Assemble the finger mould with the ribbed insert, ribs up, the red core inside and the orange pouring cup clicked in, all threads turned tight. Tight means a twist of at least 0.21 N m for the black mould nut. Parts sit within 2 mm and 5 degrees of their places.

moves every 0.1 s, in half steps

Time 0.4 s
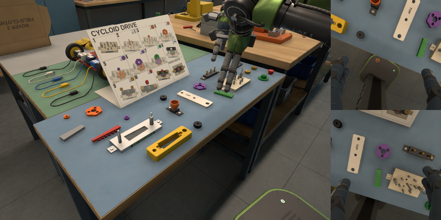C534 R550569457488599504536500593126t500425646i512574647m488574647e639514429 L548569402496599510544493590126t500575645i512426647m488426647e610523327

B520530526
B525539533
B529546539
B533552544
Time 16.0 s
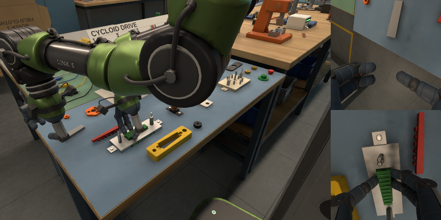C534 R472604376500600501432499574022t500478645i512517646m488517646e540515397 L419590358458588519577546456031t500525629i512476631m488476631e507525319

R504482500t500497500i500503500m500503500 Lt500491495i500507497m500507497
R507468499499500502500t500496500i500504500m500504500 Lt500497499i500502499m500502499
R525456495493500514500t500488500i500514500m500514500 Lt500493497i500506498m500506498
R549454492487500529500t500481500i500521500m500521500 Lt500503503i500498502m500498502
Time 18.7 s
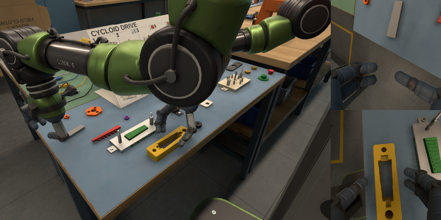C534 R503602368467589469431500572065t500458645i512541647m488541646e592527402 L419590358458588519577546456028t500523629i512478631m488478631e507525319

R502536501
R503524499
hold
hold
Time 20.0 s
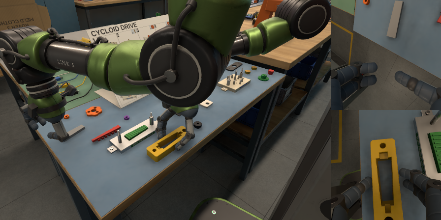C534 R503606368467589469431500572050t500468645i512531647m488539647e590527402 L419590358457588519577546456028t500523629i512478631m488478631e507525319

Rt500505500i500495500
Rt500503499i500497499m500497499
Rt500510497i500491498m500490499
Rt500518494i500484496m500483498
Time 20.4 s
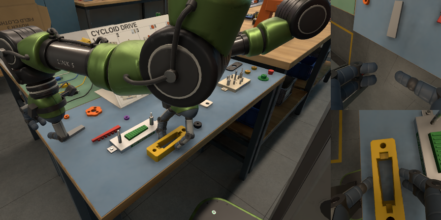C534 R503606368467589469431500572044t500472645i512530647m488535646e590527402 L419590358458588519577546456028t500523629i512478631m488478631e507525319

Rt500520494i500482495m500483498
Rt500520494i500478494m500488498
hold
Rt500520494i500477494
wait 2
R502488501
R500472500
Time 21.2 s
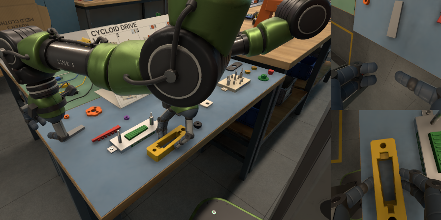C534 R503606368467589469431500572040t500474644i512530647m488532646e591527402 L419590358458588519577546456028t500523629i512478631m488478631e507525319

R497442501
R491416504499502502500
R471398512
R449396520
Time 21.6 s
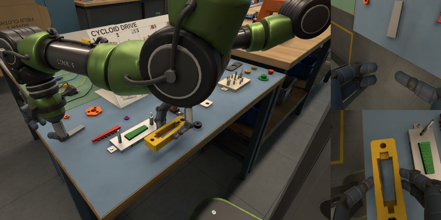C534 R502595369467589469431500573040t500474644i512530647m488532646e593527402 L419590358457588519577546456028t500523629i512478631m488478631e507525319

R417418533502502501500
R397450541502504501500
R391486544
R400512540
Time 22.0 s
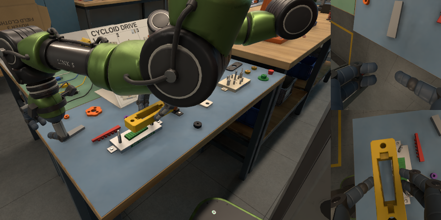C534 R487585375466589470433499574040t500474644i512530647m488532646e580527402 L419590358458588519577546456028t500523629i512478631m488478631e507525319

R429526528
R460528515
R487520507
R498510504
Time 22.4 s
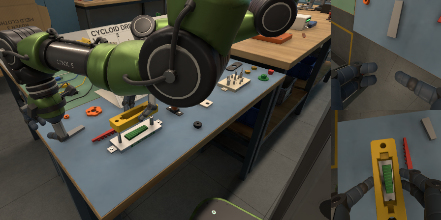C534 R477589379466589470433499574040t500474644i512530647m488532646e570526403 L419590358458589519577546456028t500523629i512478631m488478631e507525319

hold
hold
hold
hold
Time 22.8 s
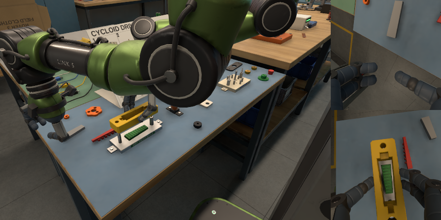C534 R477590379466589470433499574040t500474644i512530647m488532646e570526403 L419590358458588519577546456028t500523629i512478631m488478631e507525319

hold
R503510499502500501500
R503522499
R503534499
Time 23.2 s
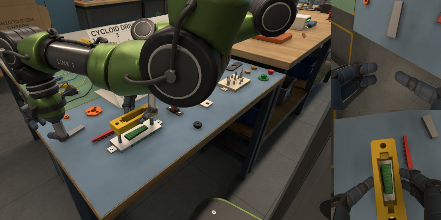C534 R477592379466589471433499574040t500474644i512530647m488532646e570526403 L419590358457588519577546456028t500523629i512478631m488478631e507525319

R501542498
R502548501
R502548501
R504542502t500519494i500476493
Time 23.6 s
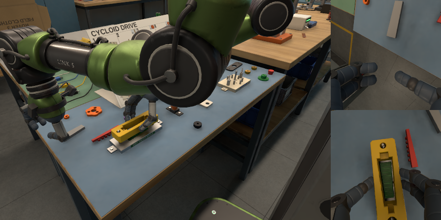C534 R477600379466589471433498574040t500474644i512530647m488532646e568525403 L419590358458588519577546456028t500523629i512478631m488478631e507525319

R503534499
R503520499
hold
hold
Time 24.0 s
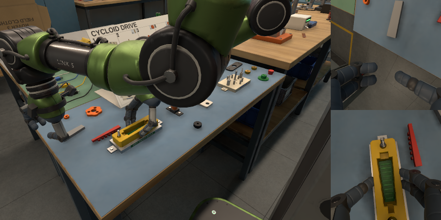C534 R477603379465589471433498574040t500474644i512530647m488532646e566525403 L419590358458588519577546456028t500523629i512478631m488478631e507525319

hold
Rt500515496i500482495m500492499
Rt500505499i500494499m500497500
Rt500499500i500501500m500501500
Rt500498500i500502500m500502500
Rt500497500i500503500m500503500
Rt500496500i500504500m500504500
Rt500492500i500505500m500505500
Rt500493501i500503500m500502501
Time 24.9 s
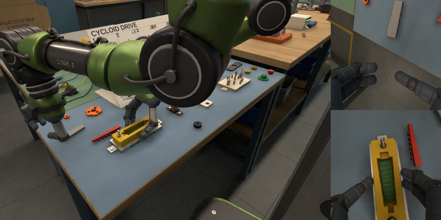C534 R477603379465589471433498574052t500467645i512535647m488536646e566525403 L419590358458588519577546456028t500523629i512478631m488478631e507525319

hold
Rm500499500
Rt500499500
Rt500499500
R502496501
R502484501 L511498506500502500500
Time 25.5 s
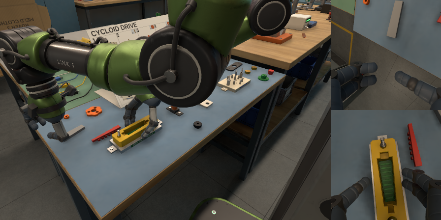C534 R477603379466589471433498574057t500462646i512537647m488536646e566525403 L419590358458588519577546456028t500523629i512478631m488478631e507525319

R502466501 L525500513498504499500
R504442505502502501500 L547500527497510496500
R511424513504508502500 L568502538495518493500
R529420540507524504500 L587502553495526493500
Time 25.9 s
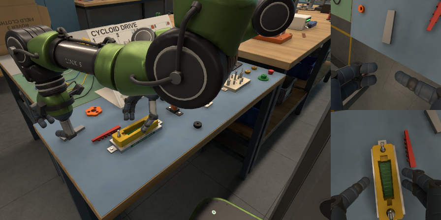C534 R477597379465589471433498575058t500462646i512537647m488536646e570526403 L423590360459589520576545453028t500523629i512478631m488478631e510526318

R547426570510542503500 L604504559495532493500
R562446593511560506500 L604502559497534494500
R569466604507572508500 L595502555496530491500
R572484608501578512500 L572502543497522492500
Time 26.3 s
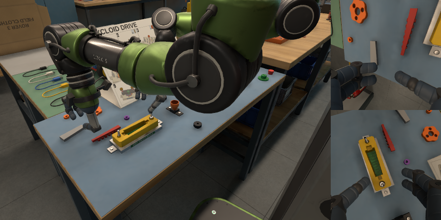C534 R486586392457589488458492590058t500462646i512537647m488536646e587527402 L441591371467592523567540438028t500523629i512478631m488478631e516526317

R572494612495580513500 L550502529
R571498614490582511500 L528500515
R572500617484582505500 L514500507499502497500
R571500619480582496500
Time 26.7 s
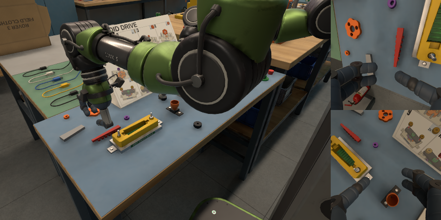C534 R497585411451587505502496600058t500462646i512537647m488536646e605525395 L448591374471593524565538434028t500523629i512478631m488478631e518527316

R569500618476582485500
R567506617475582478500
R565518613475578474500
R559540603481568472500 L501498498
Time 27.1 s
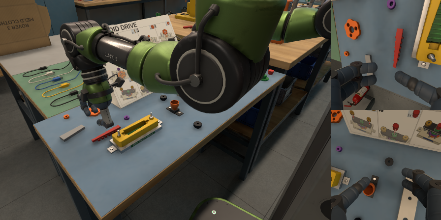C534 R509586430463592512546507589058t500462646i512537647m488536646e606524387 L448591374472593524565537433028t500523629i512478631m488478631e517527317

R548560589484554474500
R534564561491536479500
R519558533496520486500
R510536512
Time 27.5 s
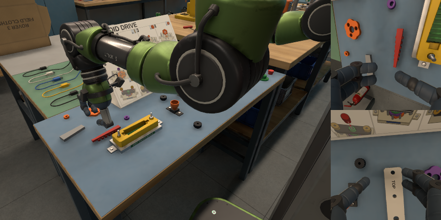C534 R516596442478597512567506574058t500462646i512537647m488536646e600525388 L448591374472593524565537433028t500523629i512478631m488478631e517527317

hold
hold
hold
R500500500
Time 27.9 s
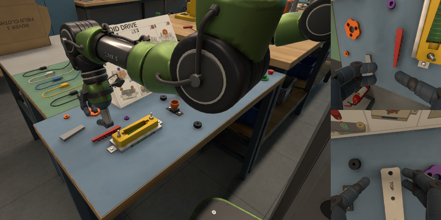C534 R516598442479597513568505573058t500462646i512537647m488536646e599525389 L448591374472593524565537433028t500523629i512478631m488478631e517527317

hold
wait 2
R501498498 L501500498
hold
hold
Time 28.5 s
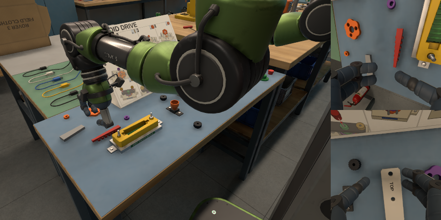C534 R516598442479597513568505573058t500462646i512537647m488536646e599525389 L448592374472593524565537433028t500523629i512478631m488478631e517527317

R500494500 L500494500
R500480500e499482502 L500480500e500482500
R500464500e499466502 L500464500e500464500
R501452498e499450502 L501454498e500450500
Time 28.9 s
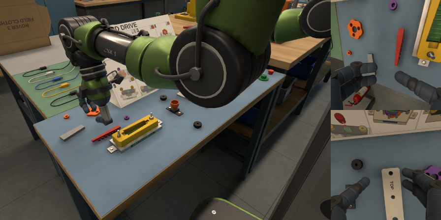C534 R516595443479597513568505573058t500462646i512537647m488536646e599523389 L447588375472593524565537434028t500523629i512478631m488478631e517525317

R501456498e499454502 L501456498e500454500
R501470498e499468502 L501470498e500468500
hold
hold
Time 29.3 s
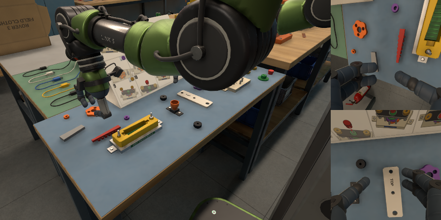C534 R516590442479597513568505573058t500462646i512537647m488536646e599517389 L447584374472593524565537433028t500523629i512478631m488478631e517518317

hold
R503498499m500501500
Rt500496501i500504501m500504501
Rt500485503i500515502m500515503
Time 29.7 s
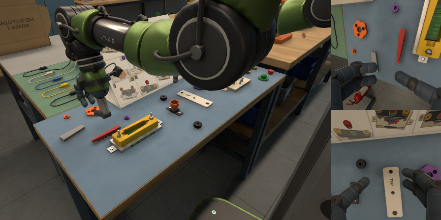C534 R516590443479597513568505573062t500460646i512539648m488539647e599517389 L447583374472593524565537433028t500523629i512478631m488478631e517518317

Rt500475502i500527501m500527502
Rt500470499i500530499m500529499
Rt500477497i500523497m500523497
hold
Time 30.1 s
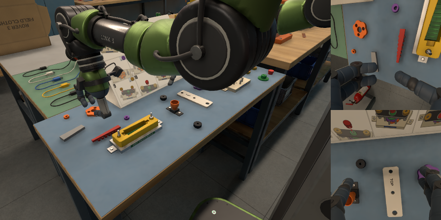C534 R516590443479597513568505573126t500428646i512571647m488570647e599517389 L447583374472593524565537433028t500523629i512478631m488478631e517518317

hold
hold
Rt500502500i500497500m500498500 L503508499497500496500
Rt500511500i500489500m500489500 L503520499493500492500
Rt500512500i500488500m500488500 L500544500483500480500
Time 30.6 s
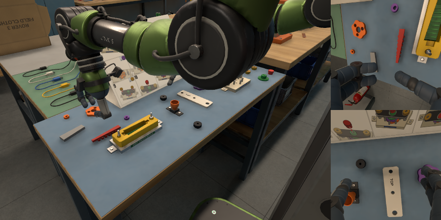C534 R516590442479597513568505573123t500429646i512569647m488569647e599517389 L447585374473594523565535433028t500523629i512478631m488478631e516518318

Rt500511500i500489500m500489500 L499566502476500469500
Rt500503500i500499500m500501500 L495582504470500462500
Rt500513501i500490501m500491501 L496588503469500461500
Rt500504500i500496500m500496500 L499580502474500468500
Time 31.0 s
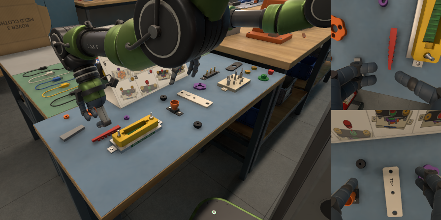C534 R516590443479597513568505573102t500441646i512559647m488561647e599517389 L447597375491599508570512429028t500523629i512478631m488478631e503515329

Rm500497499 L503570499483500480500
Rt500502500i500498500m500499500 L505556498
Rt500520500i500486501m500487501 L505544496
Rt500503500i500497500m500497500 L504526497
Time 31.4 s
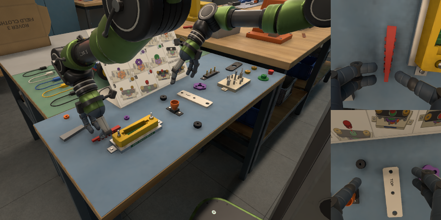C534 R516590443479597513568505573086t500449647i512552647m488554647e599517389 L447608375499600500570501429028t500523629i512478631m488478631e493509338

Rt500494499i500504499m500502499
Ri500508499m500506499
hold
hold
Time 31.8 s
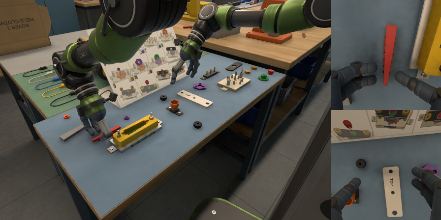C534 R516590443479597513568505573094t500444646i512555647m488555647e599517389 L447609375499600500570501429028t500523629i512478631m488478631e491509339

hold
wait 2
L502498496
R502498496
hold
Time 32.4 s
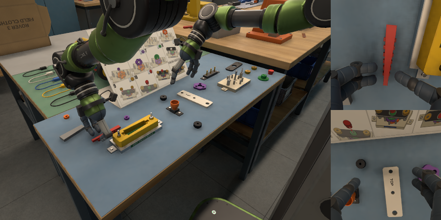C534 R516590442479597513568505573095t500444646i512555647m488555647e599517389 L447609374499600501570501429028t500523629i512478631m488478631e492509338

hold
hold
Lt500497500i500503500m500503500
Lt500495500i500505500m500505500
Li500505500m500505500
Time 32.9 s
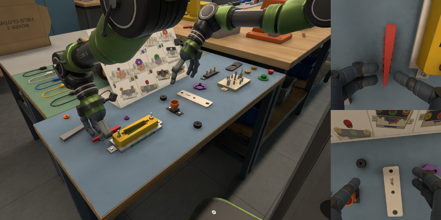C534 R516590442479597513568505573095t500444646i512555647m488555647e600517389 L447609374499600501570501429021t500520629i512481631m488481631e492509338

Lt500495500i500505500m500505500
Lt500495500i500505500m500505500
Lt500495500i500505500m500505500
Lt500495500i500505500m500505500
